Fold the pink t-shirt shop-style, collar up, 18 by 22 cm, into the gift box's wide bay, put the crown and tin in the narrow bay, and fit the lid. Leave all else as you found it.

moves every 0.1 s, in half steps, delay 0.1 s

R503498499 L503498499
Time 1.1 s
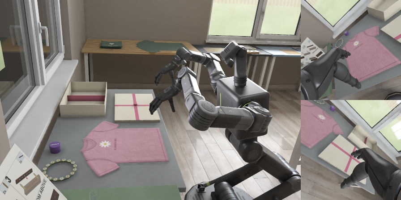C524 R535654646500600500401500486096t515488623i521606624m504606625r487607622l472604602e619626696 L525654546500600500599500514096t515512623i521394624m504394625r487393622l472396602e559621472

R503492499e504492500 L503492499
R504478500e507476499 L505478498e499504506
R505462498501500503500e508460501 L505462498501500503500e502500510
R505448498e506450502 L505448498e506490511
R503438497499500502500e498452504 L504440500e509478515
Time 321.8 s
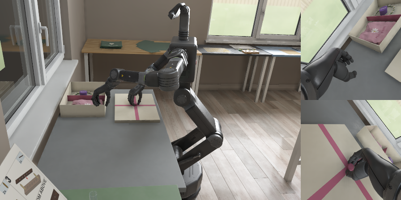C524 R487699659500600500417500445022t515528624i521565625m504566626r488564622l472566609e516666751 L441666584500600501596500472032t515476624i521430626m504430626r487430621l473428609e528606534

Rt503527490i499488496m500494497l500499500
R499498502t501517494i499492497m500495498
Rt501515495i500490497m500493498r500499500l500498500
hold
Rm500492498r500498500l500498500
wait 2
R500494500
R500488500
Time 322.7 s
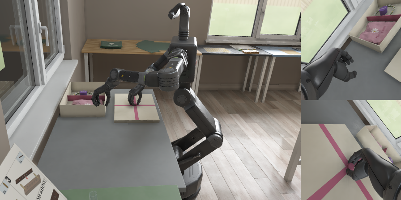C524 R487699659500600500417500445019t515532623i521565624m504567625r488561621l472564609e516666751 L441666584500600501596500472032t515476624i521430626m504430626r487430621l473428609e528606534

R499482502e486490496
R501478503
R501476503
R502474501t501517494i499489497m501492497l500499500
R499472502t501520493i499488496m501491496
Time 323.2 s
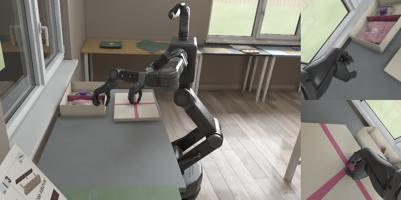C524 R487695659500600500417500445019t515532623i521565624m504567625r488561621l472564609e514664750 L441667584500600501596500472032t515476624i521430626m504430626r487430621l473428609e528606534

R497468501t502523492i499486496m501490496
R495462502t502524491
R493456501i499486496
R490452502i499485495m500489496r500499500
R488452502
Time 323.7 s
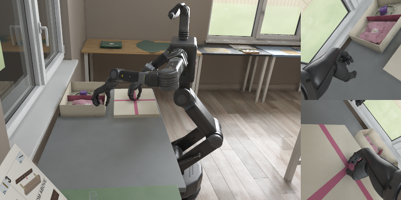C524 R486687659500600500417500445018t515532623i521564625m504567625r488561621l472563609e510662749 L441666584500600501596500472032t515476624i521430626m504430626r487430621l473428609e528606534

R488452503
R490452502
R488454502t502522492i499487496m501490497
R490458502
R492466503
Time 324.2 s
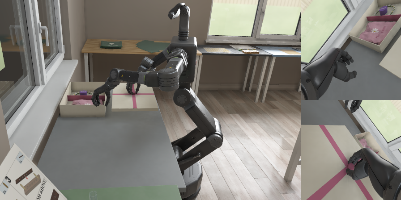C524 R483677659500600500417500445018t515532623i521564625m503566625r488560621l472563609e506658747 L441667584500600501596500472032t515476624i521430626m504430626r487430621l473428609e528606534

R495472502t501521493i500487496
R497482503t501520493
Rt501519493i500488496
Rm501491496
Rt501518494i499489497
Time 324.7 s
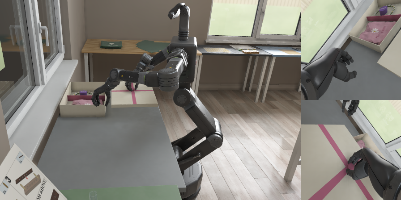C524 R482671659500600500417500445018t515532624i521564625m504567626r488560621l472563609e503656746 L441667584500600501596500472032t515476624i521430626m504430626r487430621l473428609e528606534

hold
R493498501
R481498503e493488501
R468496503
R461496505
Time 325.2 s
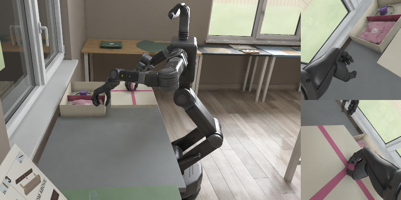C524 R480672659500600500417500445018t515532624i521564625m504566625r488560621l472563609e503655746 L441666584500600501596500472032t515476624i521430626m504430626r487430621l473428609e528606534

R456498505499502502500
R453498508
R449496506
R447496507
R445496507t502517494i499490496
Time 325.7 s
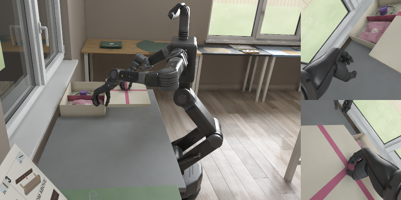C524 R469671661499600500416500446018t515532624i521563625m504566625r488560621l472563609e501652747 L441667584500600501596500472032t515476624i521430626m504430626r487430621l473428609e528606534

R440496507501500503500
R439494506
R439496506t502519494
R438496508t502521493i500489497
R435496509t502523492i500487496m501490497l500499500
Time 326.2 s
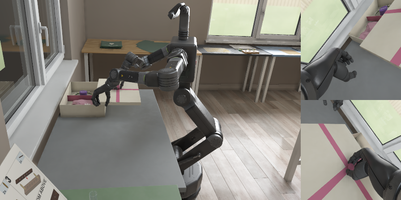C524 R454671662499600501416499445019t515531624i521564625m504566625r488560621l472563609e498649746 L441667584500600501596500472032t515476624i521430626m504430626r487430621l473428609e528606534

R435496509
R438496508499500502500t502522492e482478490
R440496507t502521493i498488496
R440496507t502520493m500490496
R443496506
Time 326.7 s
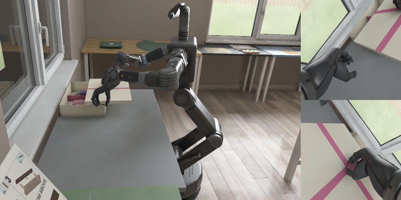C524 R438671664499600501416499445018t515532624i522564625m505567626r488560621l472562609e495644744 L441667584500600501596500472032t515476624i521430626m504430626r487430621l473428609e528606534

R445496507t502519493i499489496
R447494505499502502500t501518494i500489497
R451496507
R452496505
R454498506501500503500
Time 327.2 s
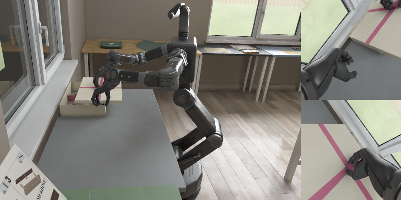C524 R424671665498600500416499446018t515532624i521564625m504566626r488560621l472562609e492641740 L441667584500600501596500472032t515476624i521430626m504430626r487430621l473428609e528606534

R456498507
R456500505t502517495i499490497m500491497
R456502507
R456504505i499491497
R458504506m501492497
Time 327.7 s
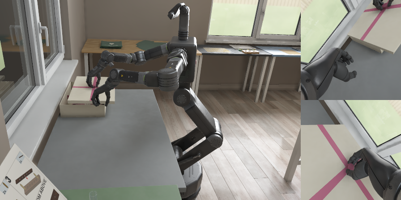C524 R413672666498600501416499446018t515531624i521563625m504566626r488560621l472562609e489637734 L441667584500600501596500472032t515476624i521430626m504430626r487430621l473428609e528606534

R459504504e488474473
R463504506t501516495e486468477
R465504505e488464477
R472502505e491468476
R476502505t500516495i499492497e491474474
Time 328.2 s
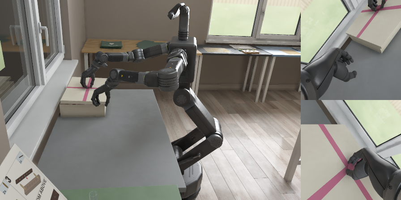C524 R402674667498600501416499446019t515531624i521563625m504566626r488560621l472562609e485629727 L441667584500600501596500472032t515476624i521430626m504430626r487430621l473428609e528606534

R483500504e495482481
R493498501
hold
Rt501517494i500491497
hold
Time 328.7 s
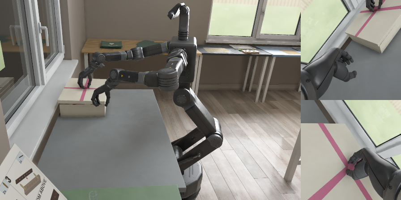C524 R398675667498600501416499446019t515531624i521563625m504566626r488560621l472562609e485627724 L441667584500600501596500472032t515476624i521430626m504430626r487430621l473428609e528606534

hold
Rt501518494i499490497
R504496502t501519494
R504494502m500491496
hold
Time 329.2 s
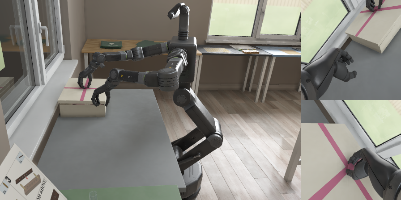C524 R398675667497600501416498446019t515531624i521563625m504566626r488560621l472562609e485627725 L441667584500600501596500472032t515476624i521430626m504430626r487430621l473428609e528606534

R504494502
hold
hold
R504498502498498499500
R504500502
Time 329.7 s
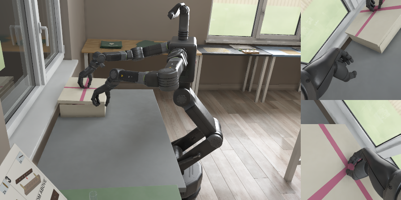C524 R399674667497600501416498446018t515531624i521563625m504566625r488560621l472562609e485627725 L441667584500600501596500472032t515476624i521430626m504430626r487430621l473428609e528606534

R503500503499498497500e497488497
R501500503e495484496
R501498503e495486496
R503502503499500497500e498492495
R503500503499498497500e498490495
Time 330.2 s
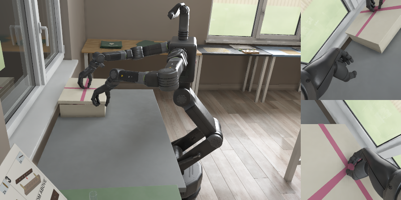C524 R399675667499600500417499445018t515531624i521563625m504566625r488560621l472562609e484625725 L441667584500600501596500472032t515476624i521430626m504430626r487430621l473428609e528606534

Re498490495
hold
hold
hold
R503500503
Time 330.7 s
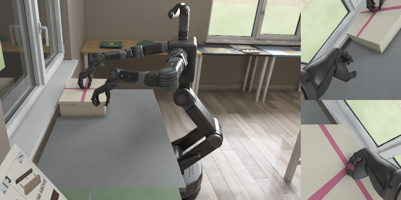C524 R399676668500600500417500444018t515531624i521563625m504566625r488560621l472562609e484624725 L441667584500600501596500472032t515476624i521430626m504430626r487430621l473428609e528606534

hold
R503500503501500498500e498490495
R502500501e497486492
R502500501e498488495
R502502501e499494497
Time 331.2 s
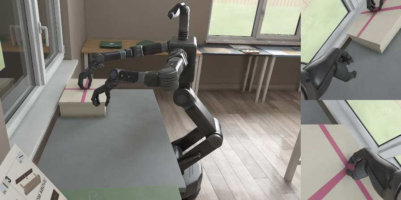C524 R399676668501600500417501444018t515531624i521563625m504566625r488560621l472562609e484622724 L441667584500600501596500472032t515476624i521430626m504430626r487430621l473428609e528606534

R501502503e500496496
R503504503e499496497
R504504502
R504504502
R502502501
